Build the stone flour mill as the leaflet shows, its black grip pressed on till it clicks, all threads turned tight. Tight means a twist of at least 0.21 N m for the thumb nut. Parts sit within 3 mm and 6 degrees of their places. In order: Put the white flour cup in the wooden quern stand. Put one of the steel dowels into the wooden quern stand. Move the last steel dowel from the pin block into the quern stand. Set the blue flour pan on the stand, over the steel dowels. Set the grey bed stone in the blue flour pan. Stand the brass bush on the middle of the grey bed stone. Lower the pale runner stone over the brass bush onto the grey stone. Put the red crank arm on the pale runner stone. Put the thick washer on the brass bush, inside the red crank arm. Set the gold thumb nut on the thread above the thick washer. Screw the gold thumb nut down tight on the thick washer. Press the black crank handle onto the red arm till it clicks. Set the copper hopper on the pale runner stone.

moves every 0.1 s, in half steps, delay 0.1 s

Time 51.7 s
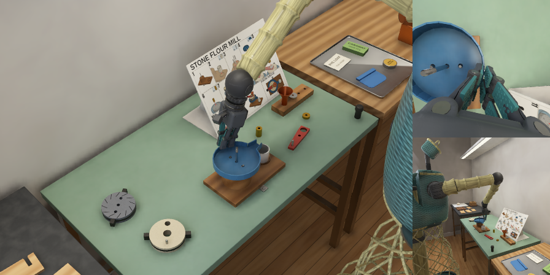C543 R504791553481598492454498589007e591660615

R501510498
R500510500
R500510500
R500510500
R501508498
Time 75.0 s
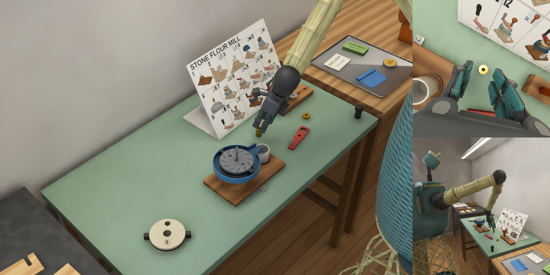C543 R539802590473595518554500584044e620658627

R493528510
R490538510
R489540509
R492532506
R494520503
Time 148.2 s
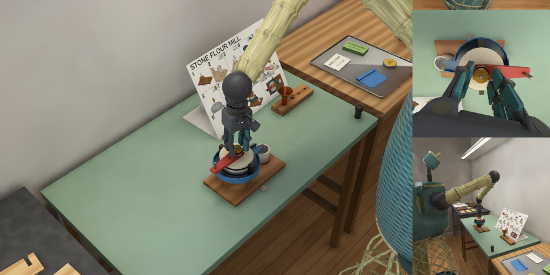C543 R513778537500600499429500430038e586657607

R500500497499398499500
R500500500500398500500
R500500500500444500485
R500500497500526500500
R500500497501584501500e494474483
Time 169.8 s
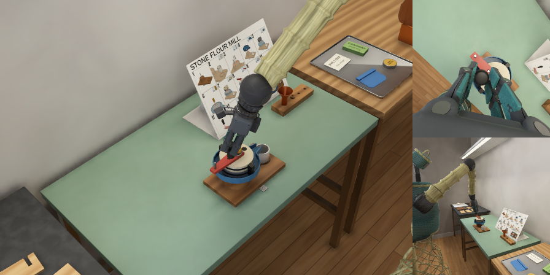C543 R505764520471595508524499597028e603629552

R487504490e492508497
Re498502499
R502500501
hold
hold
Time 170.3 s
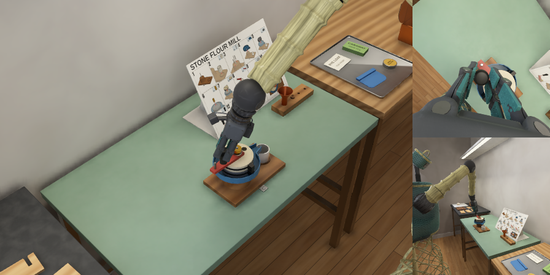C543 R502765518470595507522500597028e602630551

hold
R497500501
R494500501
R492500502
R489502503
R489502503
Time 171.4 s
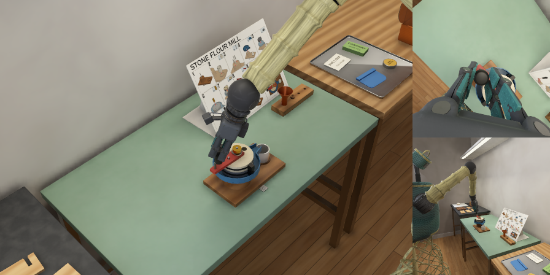C543 R498765519470595507522500597028e600634552

R490502501
R493504500
R496508500
R497510501
R500510500
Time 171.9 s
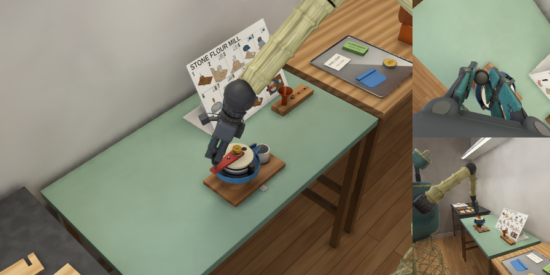C543 R496767519470595507522500597028e599636553

R500510500
R500510500
R500510500
R500510500
R501510498
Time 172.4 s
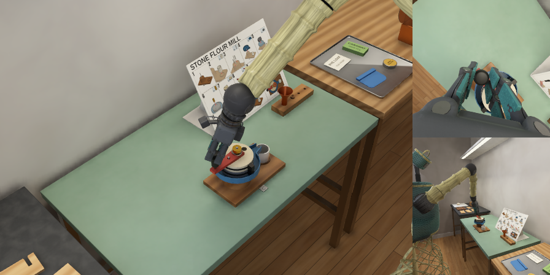C543 R496770519470595507522500597028e597637552

R501510498
R501510498
R500510500
R500510500
R500510500
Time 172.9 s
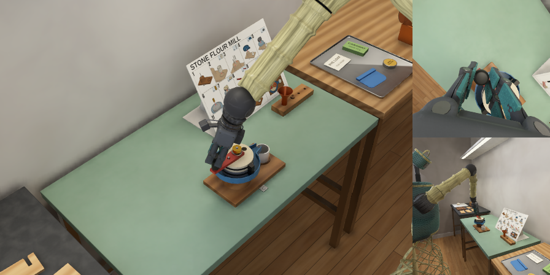C543 R496773519470595507522500597028e596639552

R500510500
R500516500
R500520500
R500524500
R500528500
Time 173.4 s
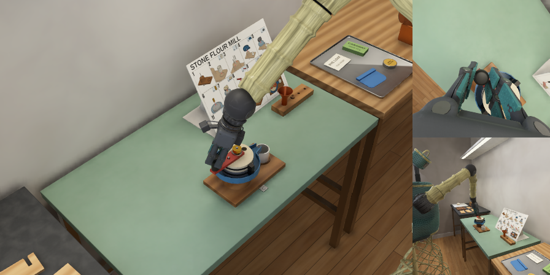C543 R496773519469595507522500597028e596639551

R499500502
hold
R499500502
hold
hold
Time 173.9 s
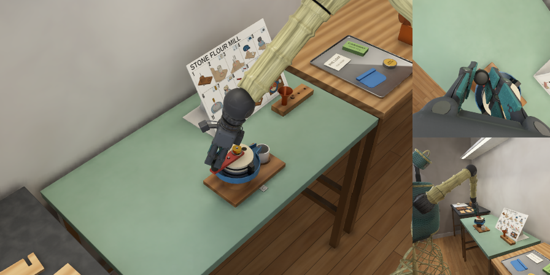C543 R496773519469595506522501597028e596639552

hold
R503496499
R506494499
hold
hold
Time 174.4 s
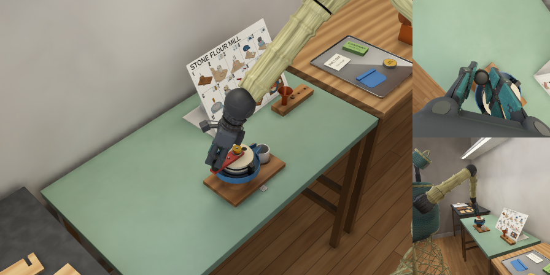C543 R496773519469595506522501598028e597638552

hold
R502500501
R502502501503500499522
hold
R501502498501500498500
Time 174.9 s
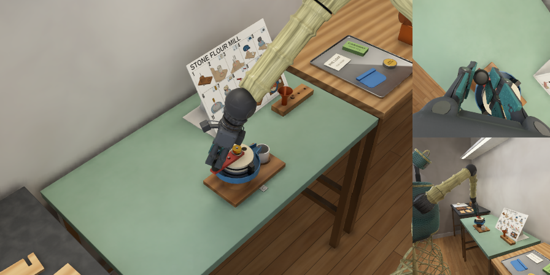C543 R496773519469595507522500598049e596638552

hold
R500500500
hold
hold
hold
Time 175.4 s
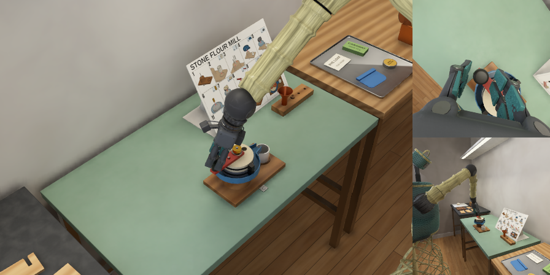C543 R497773519470595507522500598050e596639552

R507478497
R514458500
R523450512502504501500
R530456528504506500500
R536464555504510500500
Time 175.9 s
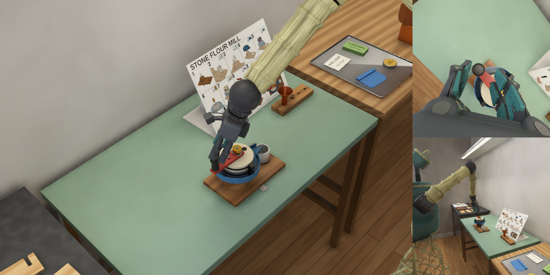C543 R501764522469595509524499597050e603631553

R544472577503514499500e548460521
R551480588502514501500
R555490590501512503500
R555502593501512503500
R554510592499514502500
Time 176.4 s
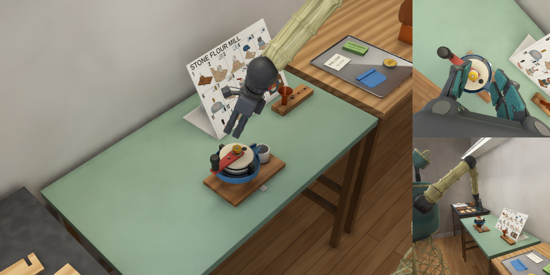C543 R515760545469594514536498593050e617623562

R553514589499514502500
R554518588499512502500e540496534
R554522588497512501500e539500536
R554524588496514502534e540506541
R554528588496514502500e541510544
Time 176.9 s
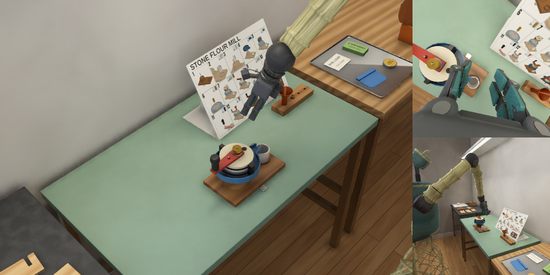C543 R531766573469594515549502587056e629623573

R555528586497512501500e539514543
R553528585497512501500e539516543
R553530585497512501500e539518543
R552532587497514501500e537518542
R552530587497514501500e535520538
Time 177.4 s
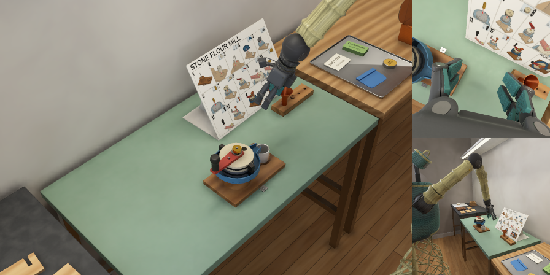C543 R546774597469594516559506581084e640627585

R553530585500514500500e531518533
R553532585503514499500e524520529
R552534584504514498500e515518521
R550534583505514496500e508516514
R544530574507512497500
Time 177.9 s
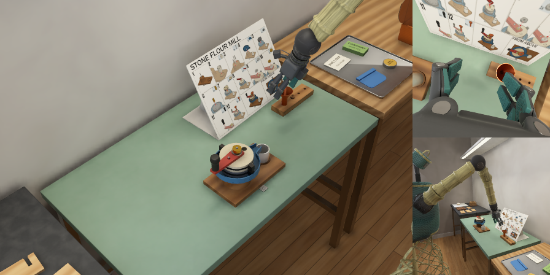C543 R560784620473594521569503573084e647633593

R536524560507510497500
R526518542506508499500
R517512525504506498500
R507504511
R502500504
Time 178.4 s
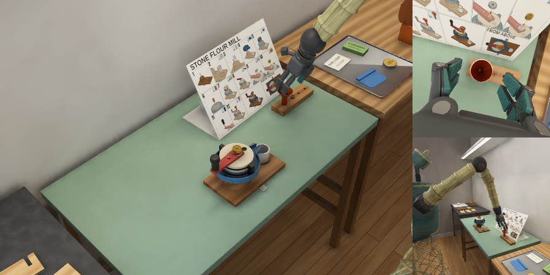C543 R566788628476594525572500569084e646635595

hold
hold
R496516500502500501500
R492532502
R489538507
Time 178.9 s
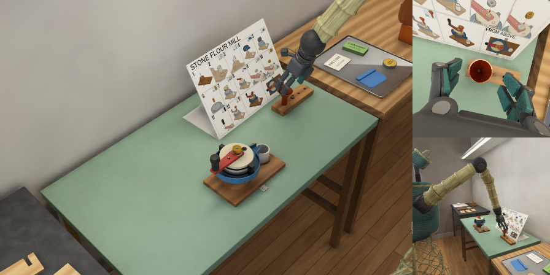C543 R565791629476593526572500569084e642637594

R489536510
R494532506
R495520504
R496508502
hold
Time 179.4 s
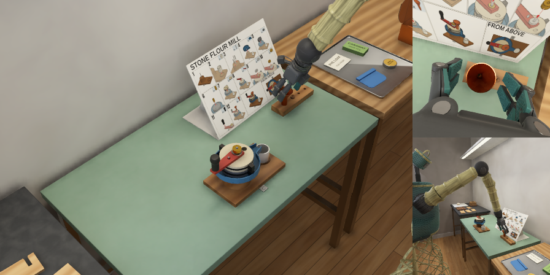C543 R563798631476593526572500569084e638642595

hold
R501500498500500500464
hold
R498500499
hold
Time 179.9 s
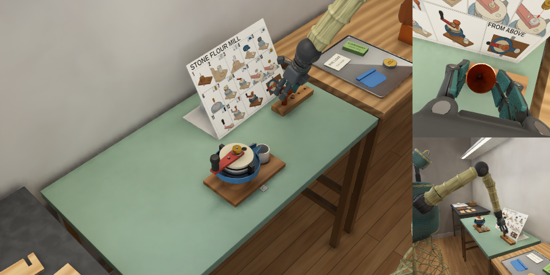C543 R563798630476593526572500569053e638642595

hold
hold
R500488500
R501474498e512484496
R499462497e523478498
R499456494e529478502
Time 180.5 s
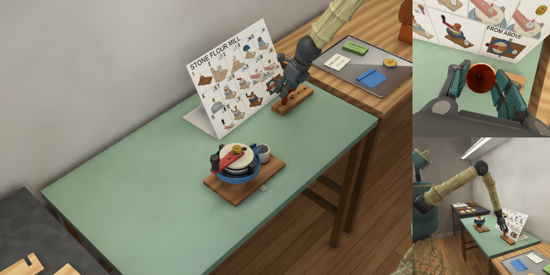C543 R563794630475593526572500569053e641639595

R493454484497496501500e537478504
R488456467494490501500
R480458438494486501500
R470460416497482501500
R466462403498482499500
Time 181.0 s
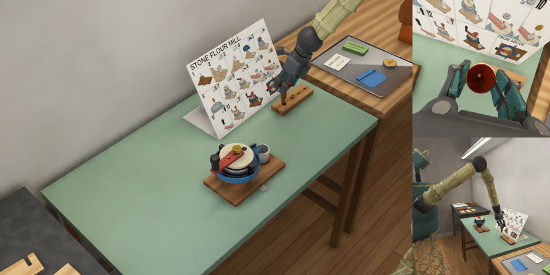C543 R558781615472594520564502577053e647632593

R465462401501482498500
R466462403501482498500
R467462405502482497500e470464453
R467464405504484498500e467464447
R465464401504484498500e469466448
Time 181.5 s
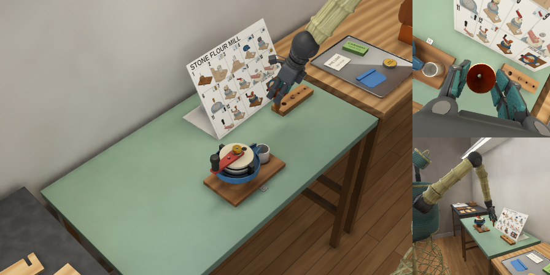C543 R549772591471594518552499586053e640622580

R465466401505484496500
R466468403505482496500
R466474403504482498500
R465482401500482500500
R464488398499482502500
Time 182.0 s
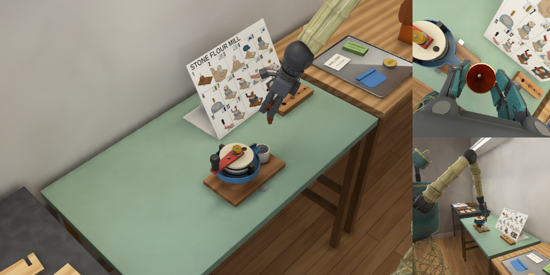C543 R540764564470594517537495593053e631616567

R465494401496482502500e467496463
R469502410495484504500
R475506426495486504500
R482506446495488504500
R488506469496492502500
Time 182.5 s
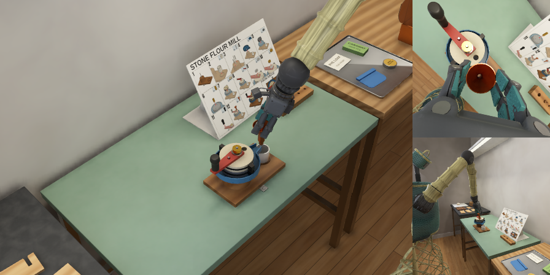C543 R532764541466593509523499597053e623615558

R495504485
hold
hold
hold
R483500504
R467502508
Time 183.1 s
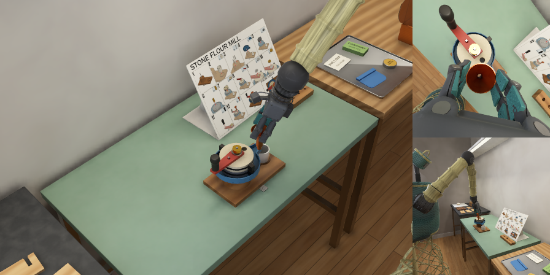C543 R531765540465593509522499598053e621617559

R456504510
R454506509499500502500
R463502507
R476500504
R489500503500500500500
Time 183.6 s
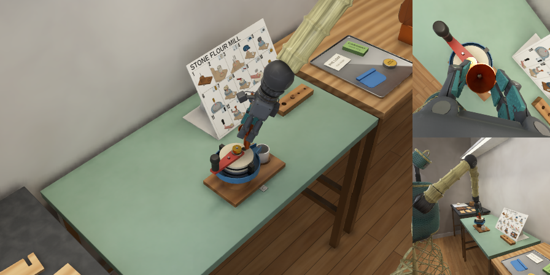C543 R520766543465593508522500597053e618624564

hold
hold
hold
R501500498
R499506497
R498510499
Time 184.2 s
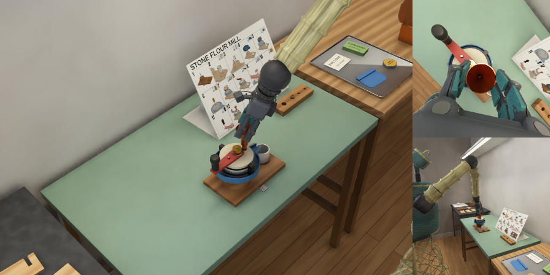C543 R520766543465593508522500598053e617624564

R500510500
R500508500
R501508498
R501510498
R500510500
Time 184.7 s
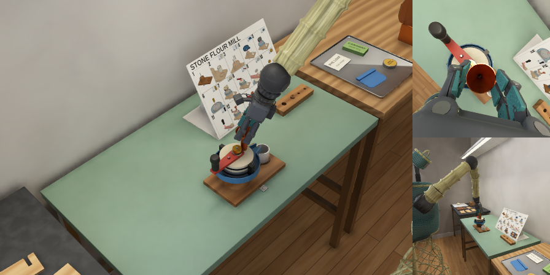C543 R519769543465593508522500598053e615625563

R500510500
R500508500
R500508500
R500508500
R500506500
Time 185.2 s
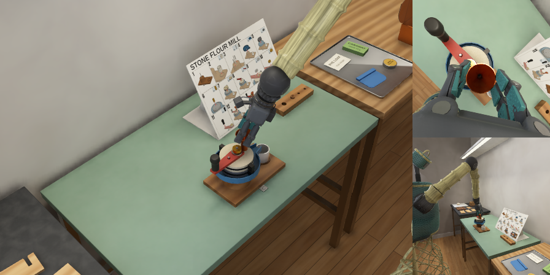C543 R519772543465593508522500598053e614626563

R500500500
hold
hold
hold
hold
